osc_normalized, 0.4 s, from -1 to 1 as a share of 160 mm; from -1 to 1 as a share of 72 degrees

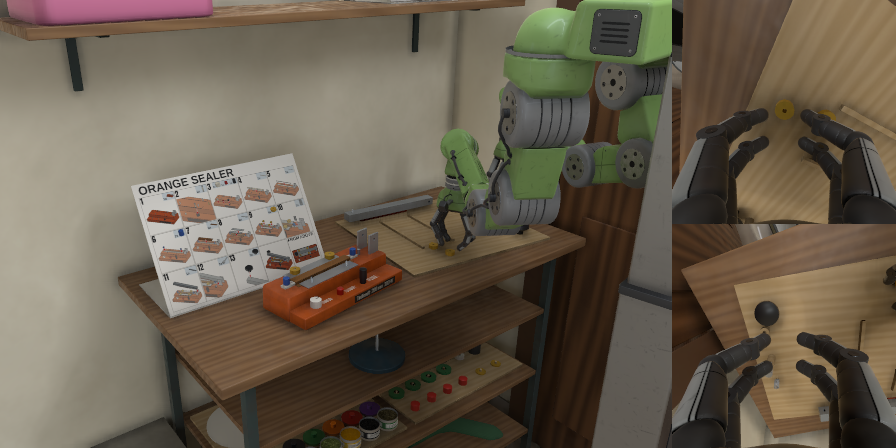R 421 -360 134, 0 0 -100, 43 90 0, 28, tips 18 -22 146, 18 22 146, -18 22 147, -18 -22 147. L 446 -142 42, 0 0 -100, 99 15 0, 35, tips 19 25 146, 18 -25 146, -18 -25 147, -18 26 147. Base. Camera -375 1157 716, 64 -67 -38, -72 -69 -1

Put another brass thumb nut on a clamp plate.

[0.000, 0.000, 0.000, 0.000, 0.000, 0.000, 0.56, 0.000, 0.000, 0.000, 0.000, 0.000, 0.000, 0.000, 0.000, 0.000, 0.000, 0.000, 0.000, 0.006, 0.001, -0.098, 0.000, 0.000, 0.000, 0.45, 0.000, 0.000, 0.000, 0.000, 0.000, 0.000, 0.000, 0.000, 0.000, 0.000, 0.000, 0.000, 0.000, 0.000, 0.000]
